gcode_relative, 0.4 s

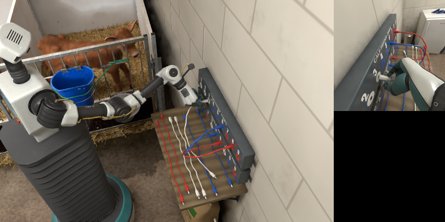R 667 -374 208, 63 -18 -75, -47 -87 -18, 9, tips 16 31 124, 15 65 125, 7 45 62, -10 43 55, -22 42 50. Base. Camera -128 -1137 1350, 40 54 -74, 76 -64 -5

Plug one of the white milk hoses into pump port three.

G91 G1 X-6.1 Y2.2 Z-0.8 A-0.8 B-1.9 C1.7 S8.7
M100 (thumb) -1.1 -0.6 0.9
M100 (index) 0.1 -1.2 0.0
M100 (middle) 0.1 -0.2 6.9
M100 (ring) 0.2 -3.0 7.2
M100 (little) 0.5 -1.4 5.8
M100 (base) -0.3 0.1 0.0
